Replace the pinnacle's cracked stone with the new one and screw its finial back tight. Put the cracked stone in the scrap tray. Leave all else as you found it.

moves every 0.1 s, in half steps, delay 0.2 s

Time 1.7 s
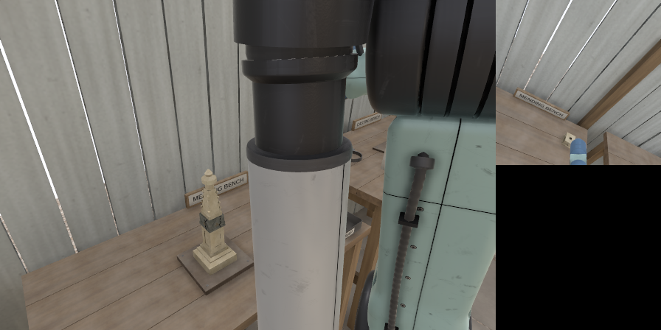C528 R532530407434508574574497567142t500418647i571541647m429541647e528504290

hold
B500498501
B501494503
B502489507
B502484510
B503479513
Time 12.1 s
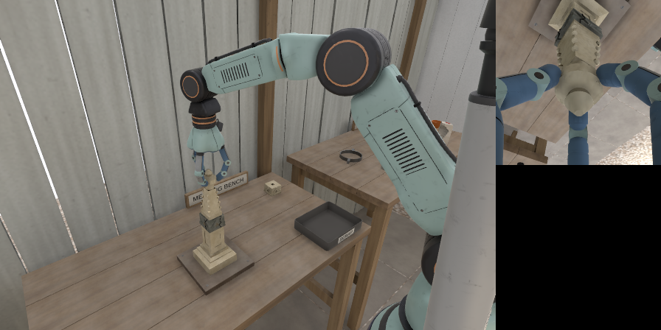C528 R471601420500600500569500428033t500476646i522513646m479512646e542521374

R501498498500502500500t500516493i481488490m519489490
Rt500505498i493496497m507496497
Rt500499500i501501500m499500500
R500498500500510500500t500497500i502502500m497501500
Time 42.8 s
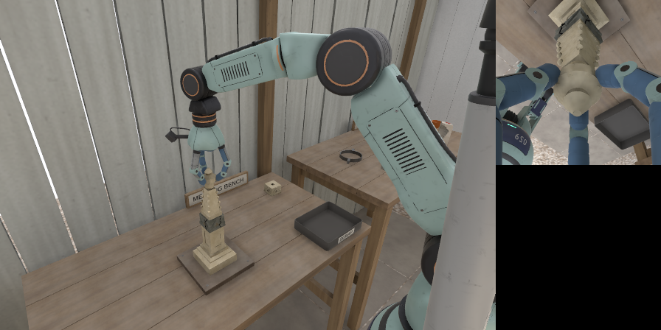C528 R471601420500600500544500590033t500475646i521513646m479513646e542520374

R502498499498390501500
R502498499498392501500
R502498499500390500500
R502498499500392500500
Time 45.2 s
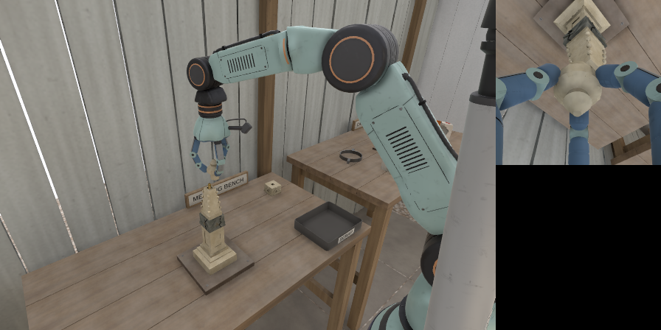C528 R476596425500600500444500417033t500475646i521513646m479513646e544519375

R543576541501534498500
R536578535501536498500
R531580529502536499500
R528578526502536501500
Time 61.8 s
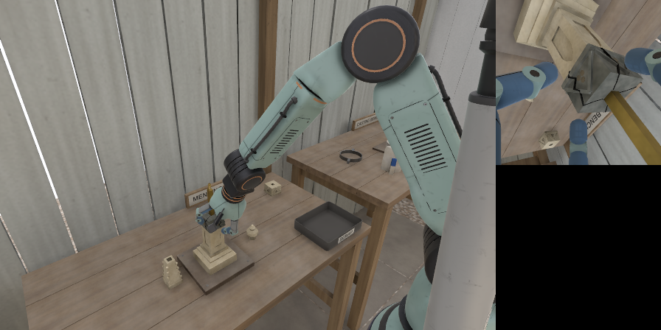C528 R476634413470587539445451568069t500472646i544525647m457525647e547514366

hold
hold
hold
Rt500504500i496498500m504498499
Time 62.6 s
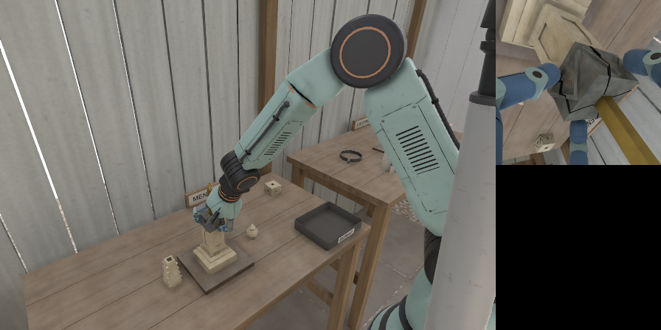C528 R474635416469587539446450568064t500475646i541524647m459524646e545516368

Rt500504500i496497500m504498500
Rt500504500i496497500m504498500
Rt500499500i499500500m504498500
Rt500499500m504498500
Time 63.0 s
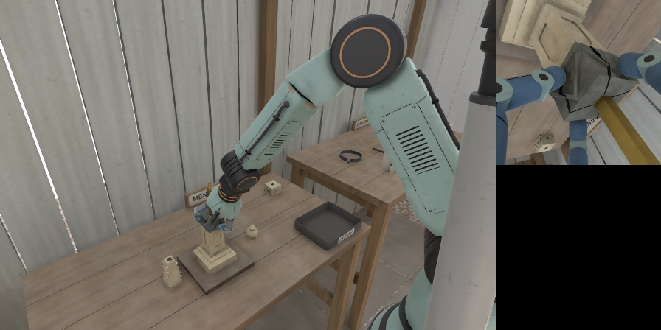C528 R474635416469587539446450568054t500479646i537521647m464521646e545516368

Rm504498500
Rt500508497i489494498m510495498
Rt500517493i478488493m520489493
Rt500522489i470483488m528484488
Rt500519490
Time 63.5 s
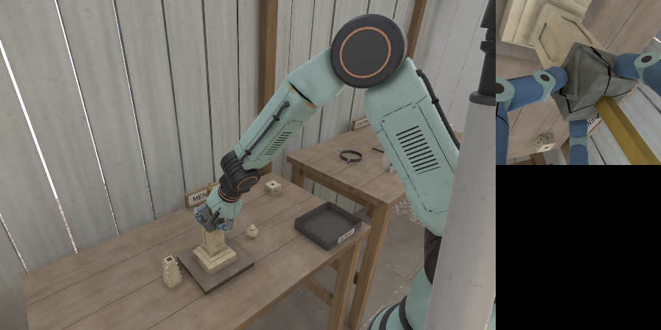C528 R474635416469587539446450568048t500482646i536520647m468518647e545516368

R498492499m527485488
R498480499i471486489
R500460500m527486488
R500442500
R500430500
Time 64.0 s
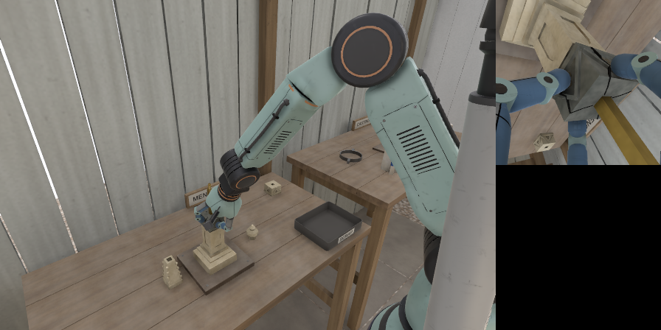C528 R474634416469587539446450568045t500484645i534518646m468517646e546515367

R500424500
R498420499m528488488
R498420499
R499422502
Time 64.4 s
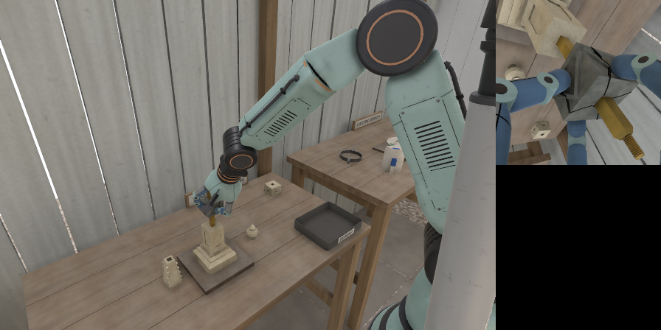C528 R474620416469587539446450568044t500484645i534519646m468516646e553510363

R498422501500500500500
R503430503500502500500t500517491i471488488
R514446508500504500500
R532470519500508500500
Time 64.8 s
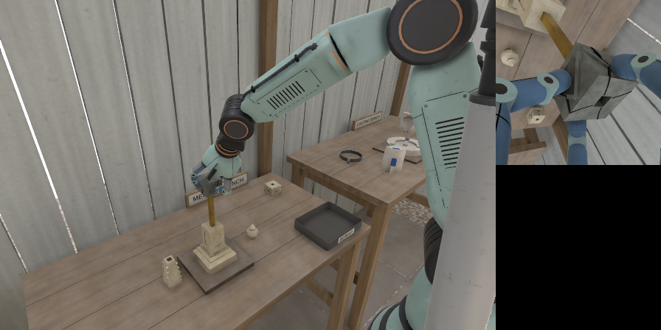C528 R474602416469587539446450568044t500484645i534518646m468517646e561506359

R557496532500514500500t500516492m529488488
R578520542500520500500
R585536544500524500500
R584548542500528500500
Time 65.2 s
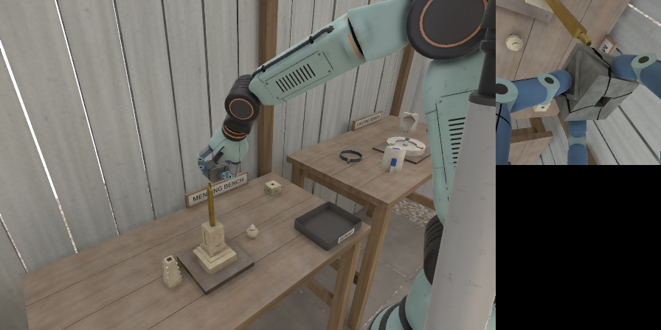C528 R481596420472587541450451571044t500485645i534519646m468517646e567504357

R581554539498530499500
R579556536498530499500i470488488m530489487
R580560534500532500500
R576562531501534498500
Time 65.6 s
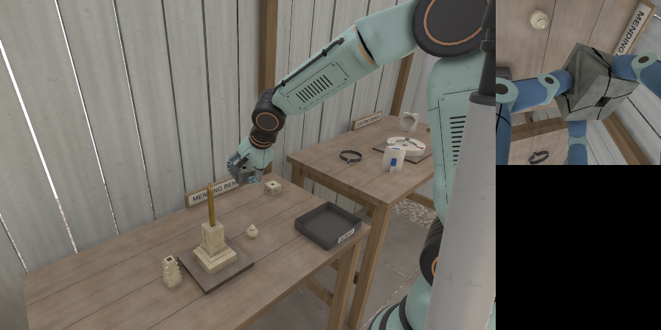C528 R499606430480587544466451580044t500485645i534519646m468517646e569504358

R577564530501536498500
R577566530500536500500
R577566530498536499500
R575566529499534498500
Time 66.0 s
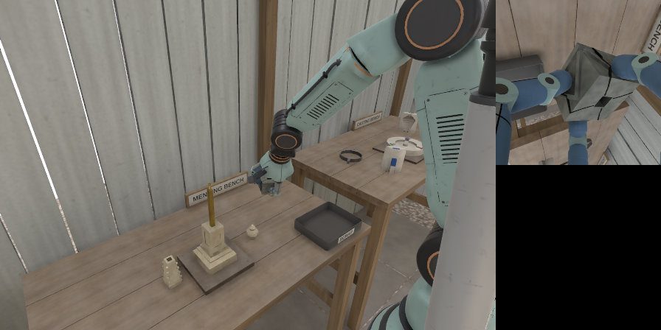C528 R519622438493588547490452587044t500485645i534519646m468518646e566507366

R577566528501534498500t500514493i469489488
R577564530500534500500
R577564530500536500500
R579564530501534498500
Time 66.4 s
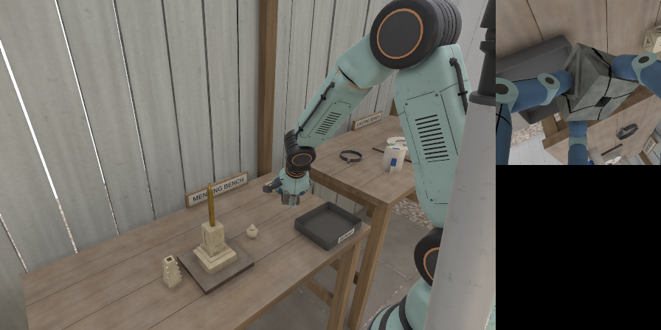C528 R534635444504589546510454588044t500485645i534519646m468518646e563510374

R580562533501532498500
R578560534500528500500
R578560534500526500500
R574560533501524498500
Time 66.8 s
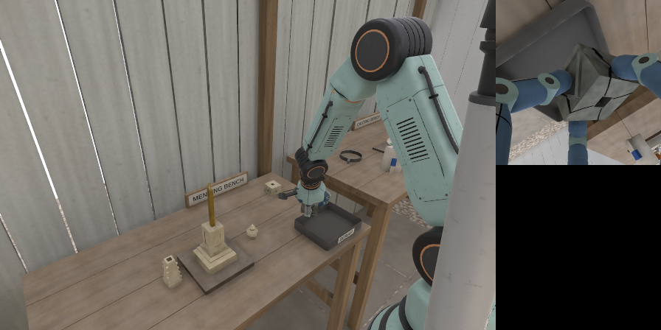C528 R554651452517589542534455582044t500485645i534519646m468517646e561520391

R562558530501520498500
R544550520501514498500
R525540513502510499500t500513494i469489488m530490487
R511526507
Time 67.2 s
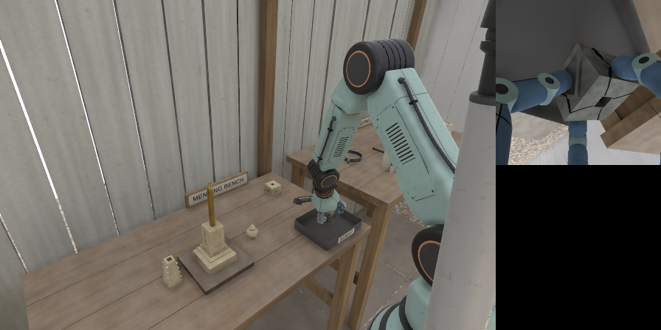C528 R568664458523589538547455576044t500485645i534519646m468517646e563528401

hold
R501498498500500500500
hold
R500498500
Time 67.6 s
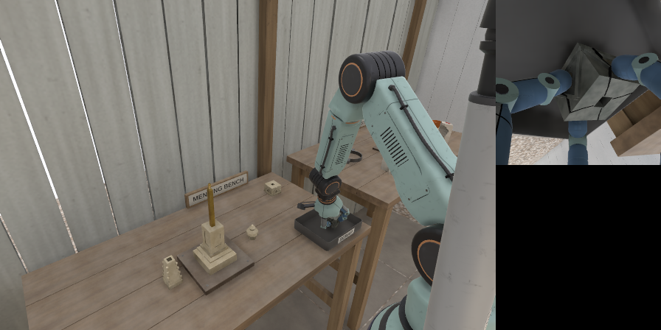C528 R571670460525589538550455574044t500485645i534519646m468518646e563533406

hold
hold
R498500499
R498502499501500498500t499512494i469490488m531490487
R500506500
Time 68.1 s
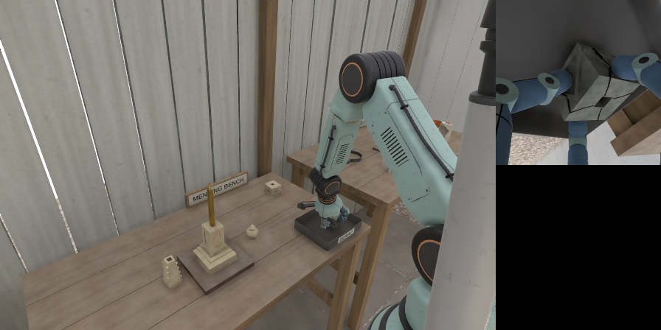C528 R571670460525589537550455574044t500485645i534519646m468518646e563533406

R500508500
R500506500
R500506500
R500508500
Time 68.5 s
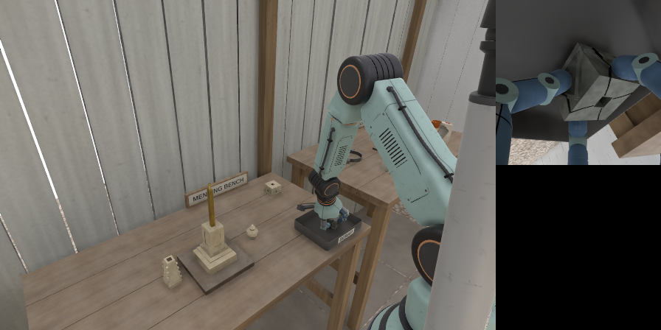C528 R571671460526589537550454574044t500485645i534519646m468518646e563535407

R501508498t499511495m531491487
R498506499
R498498499
Rt499509495i469489488m531490487
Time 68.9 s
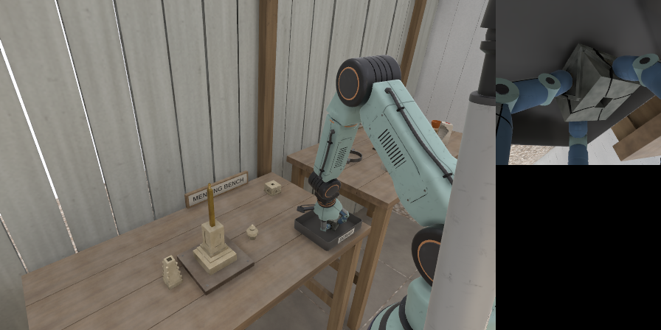C528 R571673460526589538550454574044t500486645i534520646m468518646e562536408

hold
Rt499509495m532490486
Rt499509496
Rt499509496m531491487
Rt500491499i511506500m489506500
Rt500493498i512507501m488507501
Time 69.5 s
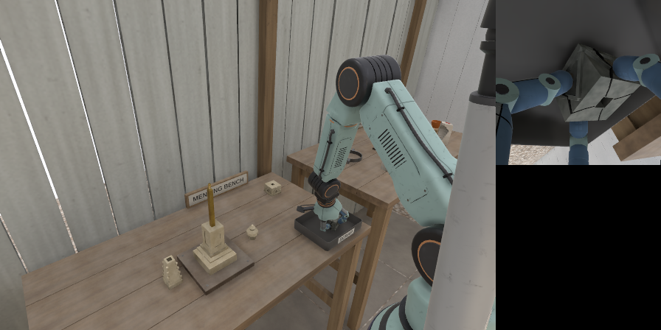C528 R571673460526589537550454574044t500486645i534520646m468519646e562536408

Rt500493497i513508500m487508501
Rt500493501i510506500m488507500
R500502500t500495503i502501500m496502500
Rt500497504i498498500m500499500
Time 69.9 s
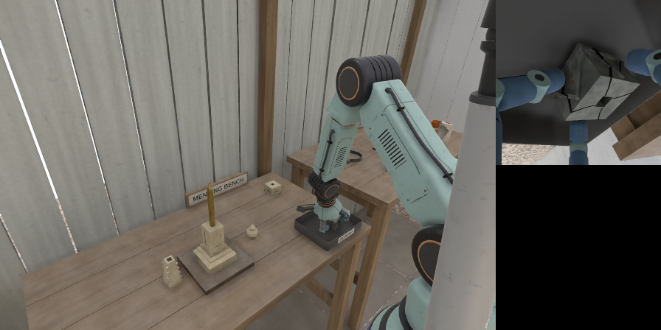C528 R571672460526589538550454574070t500477642i546528647m455526647e562536408

Rm503498500
Rt500500501
hold
Ri499499500
hold
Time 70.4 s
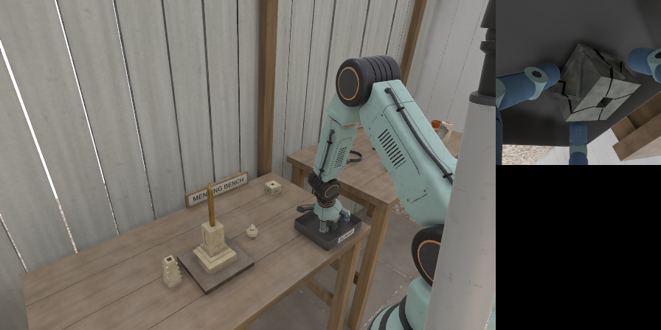C528 R571673460526589538549454574069t500474646i544526647m456525647e562536408

hold
R498488499498498499500
R498474501497496497500
R492464506497492495500
R484458512495490495500
R475462522491488493500
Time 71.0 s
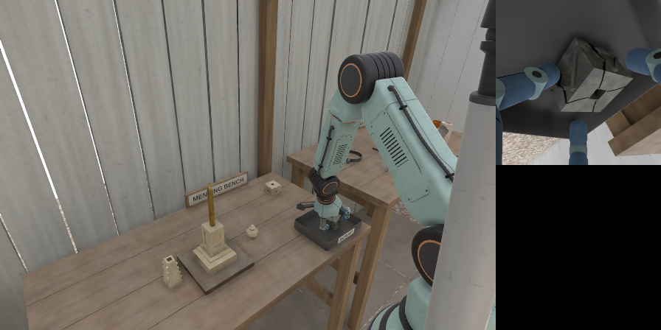C528 R570668461526589537546454576069t500474646i544526647m456525647e563532405

R469472531492486492500
R465482538489484493500
R461488543489480495500
R462492548488478497500
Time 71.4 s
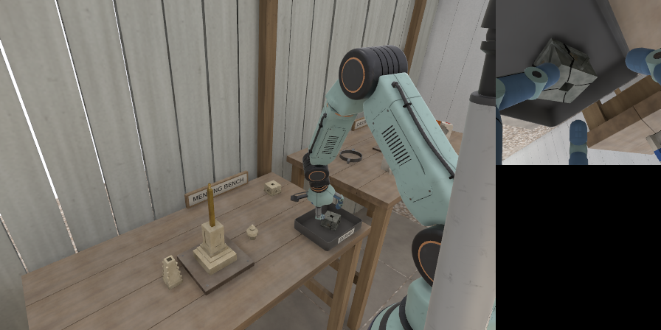C528 R565661466528589535537456582069t500474646i544525647m456525647e562530403

R461492550488474497500
R463494550487472501500
R463496550489472503500
R465498553490468506500
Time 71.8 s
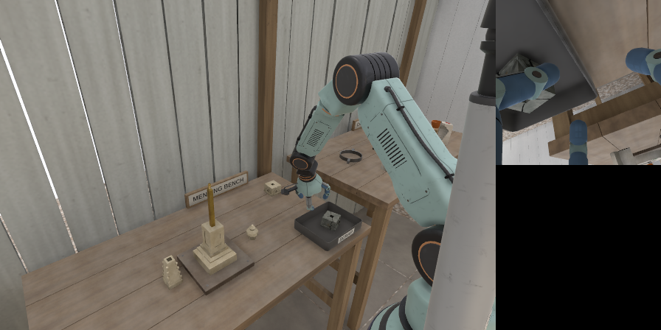C528 R556659476525592532520463591069t500474646i544525647m456525647e560534405

R466496549493466509500
R468496547495466509500
R470496550497466510500
R470500550501466513500
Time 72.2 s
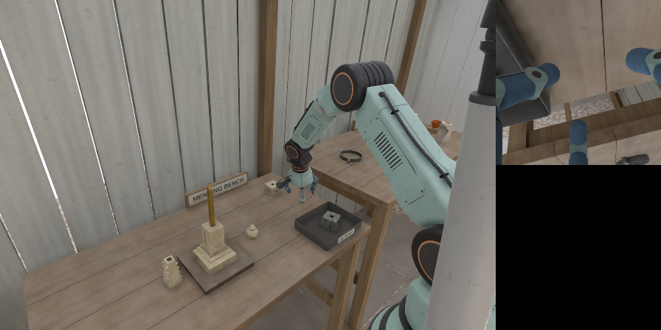C528 R548659487513595530500470595069t500474646i544525647m456525647e560539409

R470498550505464514500
R470498548507464512500
R470498548509466513500
R470502550511468513500
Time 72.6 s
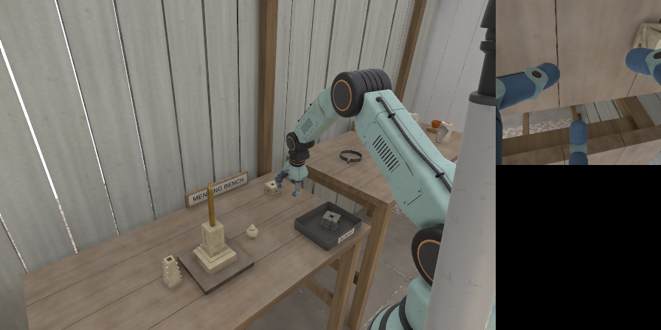C528 R541658498498595532478468592069t500474646i544525647m456525647e562543413

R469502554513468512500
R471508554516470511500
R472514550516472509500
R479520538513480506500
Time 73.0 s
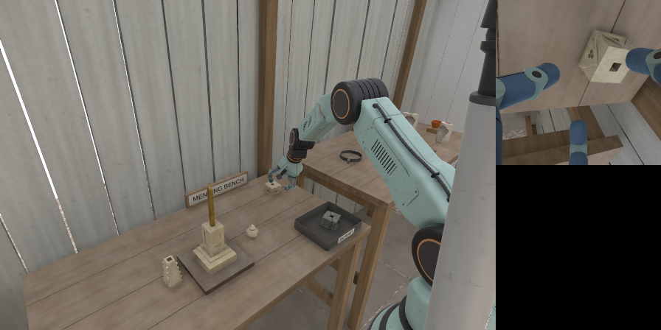C528 R533658509481591537460458582069t500474646i544525647m456525647e564550418

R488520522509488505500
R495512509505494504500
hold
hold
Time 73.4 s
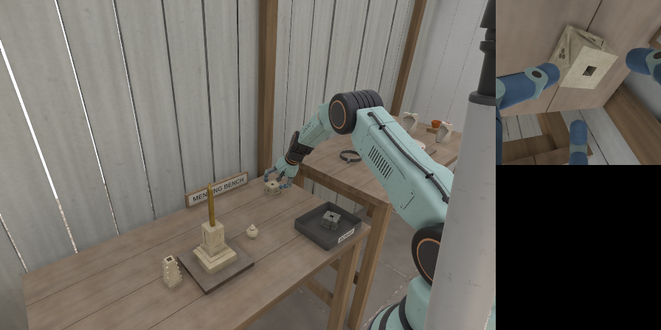C528 R529662516473587541452450572069t500474646i544525647m456525647e564558422

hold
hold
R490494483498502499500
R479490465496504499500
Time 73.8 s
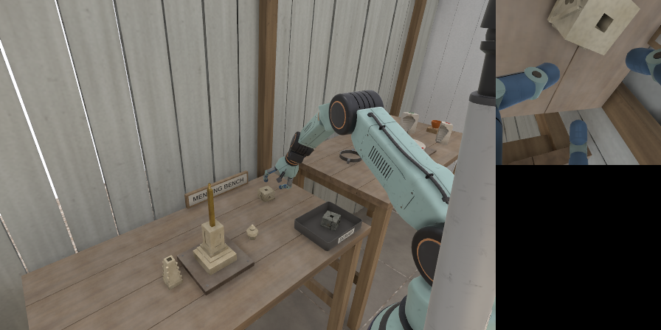C528 R529662516472587542452450572069t500474646i544525647m456525647e564558422

R464496451500506500500
R459508447502508501500
R468522466502506499500
R480532488501504498500
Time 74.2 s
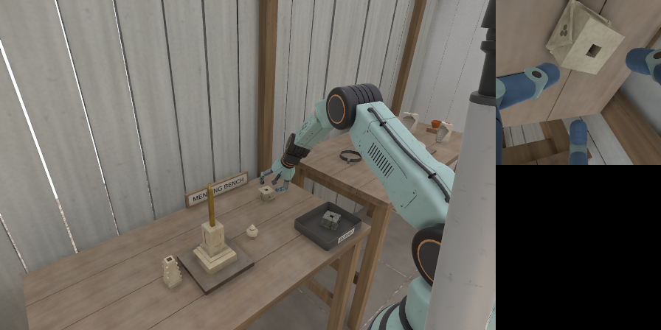C528 R524661508474587542454450574069t500474646i544525647m456525647e561553419

R491538502
R496540507
R496534507
R496524507
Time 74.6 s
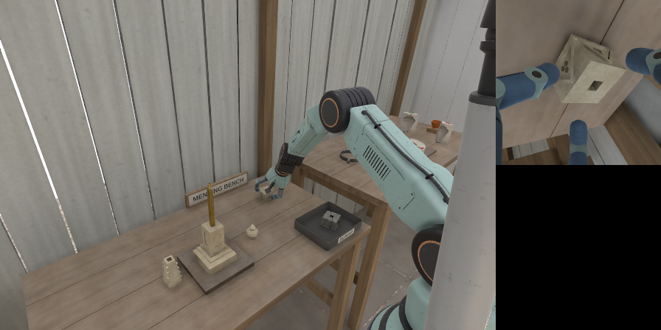C528 R520668506475587543456450575069t500474646i544525647m456525647e557555418

R497514503
R499504502
hold
hold
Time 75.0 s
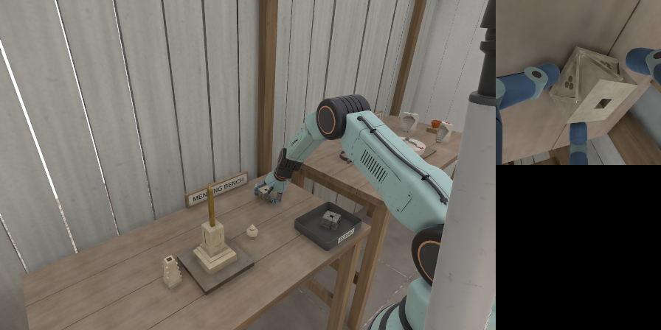C528 R519673507475587543456450575069t500474646i544525647m456525647e557560420

R499500504499502502500
R500500508
hold
hold
hold
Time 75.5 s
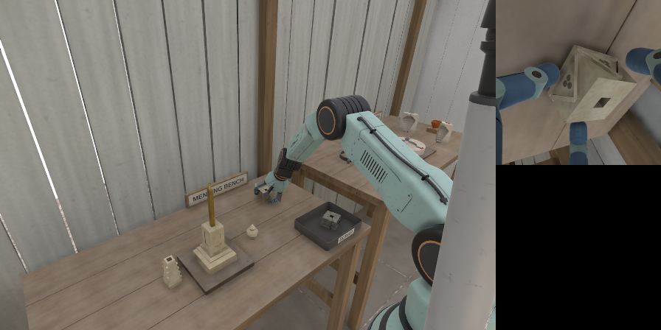C528 R519673508475587543457450575069t500474646i544525647m456525647e557561421

Rt500504500i496498500m504498500
hold
Rt500504500i496498500m504498500
Rt500504500i496497500m504497500
Rt500504501i496497500m504497500
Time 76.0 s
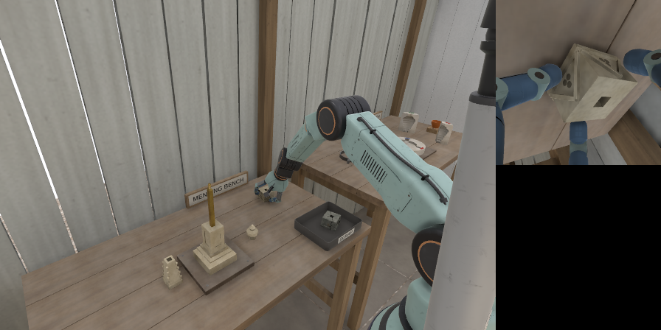C528 R519673508475587543457450575064t500477646i542524647m459524647e557561421

Rt500504501i496497500m504497500
Rt500500499i495498500m505497500
Rt500499500i495498500m505497500
Rt500499500i495497500m505497500
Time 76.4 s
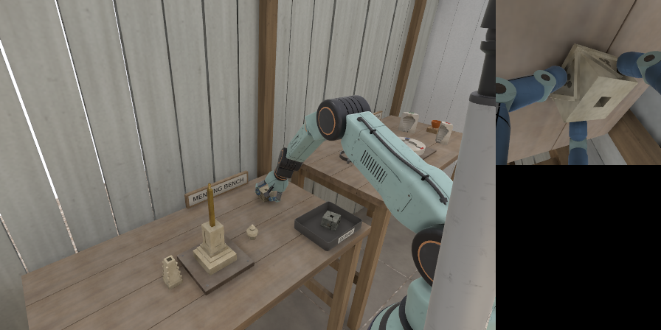C528 R519673508475587543457450575054t500481647i537521647m463521647e557561421

Rt500501499i498499499m502499499
R500500500t500509496i488493497m512494497
Rt500517492i478488492m523488492
Rt500520490i471484488m529484488
hold
R500492500
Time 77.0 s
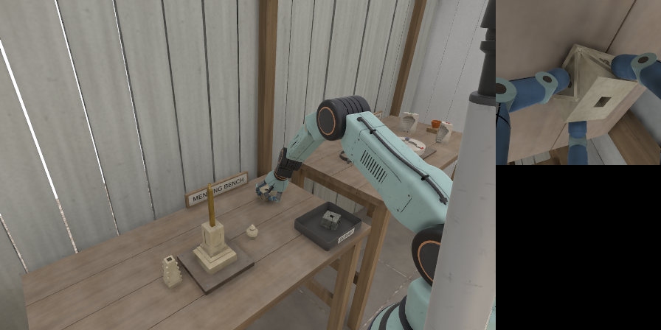C528 R519673508475587543457450575046t500483645i534518646m467518647e557561421

R500480500t500517491m528485488
R496462493i472487489
R489444478
R480432461500498500500
